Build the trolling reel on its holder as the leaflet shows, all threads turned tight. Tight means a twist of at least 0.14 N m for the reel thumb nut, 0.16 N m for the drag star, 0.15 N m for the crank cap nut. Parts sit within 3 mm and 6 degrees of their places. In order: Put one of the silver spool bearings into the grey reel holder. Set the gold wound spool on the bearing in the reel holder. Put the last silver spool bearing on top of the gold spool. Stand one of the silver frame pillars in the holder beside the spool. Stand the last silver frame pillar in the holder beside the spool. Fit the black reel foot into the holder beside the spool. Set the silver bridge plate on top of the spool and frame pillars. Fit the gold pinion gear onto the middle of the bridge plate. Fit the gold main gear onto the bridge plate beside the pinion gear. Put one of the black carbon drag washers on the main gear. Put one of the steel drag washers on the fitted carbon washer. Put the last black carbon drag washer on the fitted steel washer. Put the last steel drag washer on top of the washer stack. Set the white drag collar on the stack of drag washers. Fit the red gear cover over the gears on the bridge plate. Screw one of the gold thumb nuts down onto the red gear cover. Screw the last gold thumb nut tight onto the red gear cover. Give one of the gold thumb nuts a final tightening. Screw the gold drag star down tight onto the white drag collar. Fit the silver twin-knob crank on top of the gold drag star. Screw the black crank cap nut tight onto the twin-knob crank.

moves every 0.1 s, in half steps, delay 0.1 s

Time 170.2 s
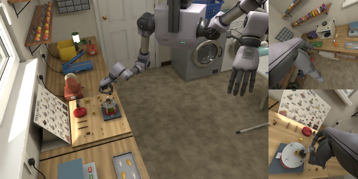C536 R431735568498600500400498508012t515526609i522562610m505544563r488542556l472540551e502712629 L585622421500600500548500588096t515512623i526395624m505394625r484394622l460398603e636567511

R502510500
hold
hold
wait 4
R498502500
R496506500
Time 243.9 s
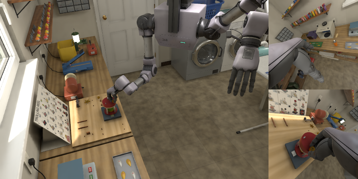C536 R443742554500600500424500565015t516530624i522561626m505561625r488543556l472540551e512711600 L585622421500600500548500588096t515512623i526395624m505394625r484394622l460398603e636567511

R500500500500434498500i500501500m500501500
R500502500500404500500t499500500m500501500
R502502500498388500500t499497500i500503500m500503500
R502502500498384500500t499493500i501508499m500507500r500499503l500499503
R502502500498386500500i501509499r500497506l501498505
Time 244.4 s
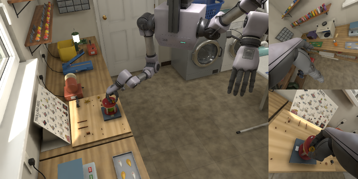C536 R443742554501600501400501495021t515527625i522564626m505564625r488543556l472540551e518712614 L585622421500600500548500588096t515512623i526395624m505394625r484394622l460398603e636567511

R502500500498384500500t500498500i501508499r500497507l501498506
R502500500498386500500r500499506l500499505
R502500502498382500500t500502500r500500504
R502498502498384498500l500500502
R502498502498386498500t500503499i500502500m500499500
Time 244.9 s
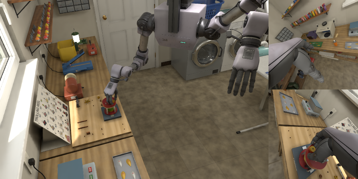C536 R443742555499600501457501410031t515525624i523573625m505569625r489540565l473538558e498709642 L585622421500600500548500588096t515512623i526395624m505394625r484394622l460398603e637567511

R500500502498386496500t501512497i500496499m500495498r500500499l500500499
R500500502498386496500t502520494i499491499m500491497r500500497l500500497
R498498500498386498500t502526491i499487498m500488496
R500496500498384498500t501517495i499493499m500492498r500500497l500500498
R502496498498382496500t500508498i500499500m500495499r500500497l500500498
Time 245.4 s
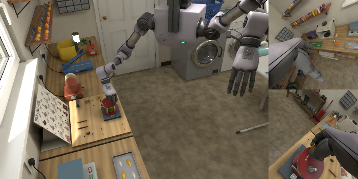C536 R443743556498600501557502418014t517536622i522564624m505564624r489540562l473538556e465696647 L584622421500600500548500588096t515512623i526395624m505394625r484394622l460398603e636567511

R504496498500390496500t499499500i500504501m500499500l500500498
R504496498500430496500t498497500i501506501m500500501r500501497l500501498
Rt498498500l500501498
Rt499499501m500501501r500501500l500501500
Rt500500501r500500502l500500501
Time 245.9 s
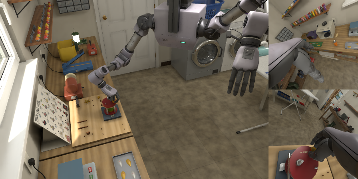C536 R443742556500600500594500467022t515531623i523570625m505565625r488541558l473539553e463699627 L585622421500600500548500588096t515512623i526395624m505394625r484394622l460398603e636567511

Rt500494501i500499501m500504500r500499508l500498506
Rt499493501l500499506
Rt499499500m500495500
R500500498500502500500i500496500m500495500
R500500498500504500500t500502500i499494500m500495500
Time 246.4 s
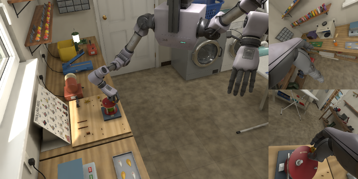C536 R443742555500600500594500466026t515526625i522569626m505564625r489540566l473538559e463700627 L585622421500600500548500588096t515512623i526395624m505394625r484394622l460398603e637567511

R500500500500504500500i499494500m500495500
R500500500500504500500i499494500m500495500
R500500500500506500500i499494500m500499500
R500500502500508500500i499494500
R498500502500510500500t500502499i500497499m500498499
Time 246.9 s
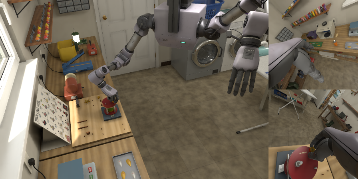C536 R444742555500600500592500462019t515527625i522560626m505561626r489540566l473538560e463699628 L585622421500600500548500588096t515512623i526395624m505394625r484394622l460398603e637567511

R498502500500534502500t501510498i500495498m500494498r500500499l500500499
R498502500500576502500t502516496i499492497m500491497r500500497l500500497
R498500500500606500500t502522493i499488496m500488495
R498500500500614500500i499488495r500500497l500500498
R498500500498616502500r500500497l500500498
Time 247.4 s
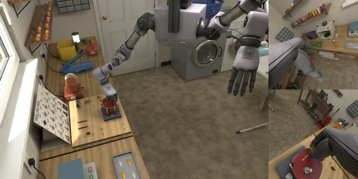C536 R444742555500600501554501416014t514531624i521559626m505561626r489540563l473538557e463696643 L585622421500600500548500588096t515512623i526395624m505394625r484394622l460398603e637567511

R496500500498614502500t504519494i499489496m500484493r500500497l500500498
R492500501500616502500t505519493i499492497m500483492r500500497l500500498
R488500501502618504500t504520493m500482492r500501497l500500498
R487502506502618504500
R489502509504618503500t500509497r500501498l500501498
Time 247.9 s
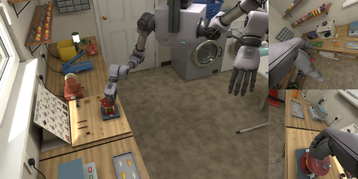C536 R444742553501600499452500412001t516542621i521552623m505564628r488541559l473538554e490707647 L585622421500600500548500588096t515512623i526395624m505394625r484394622l460398603e637567511

R493500511504616502500t501508497i500494498m500484493r500501498l500501498
R497500510504618502500t501509497
R499500508504616502500i499493498m500490496r500501499l500501499
R501500508504616502500t502510496r500501499
R500500502504616502500t501507497i499494498m500495498r500501498l500501499
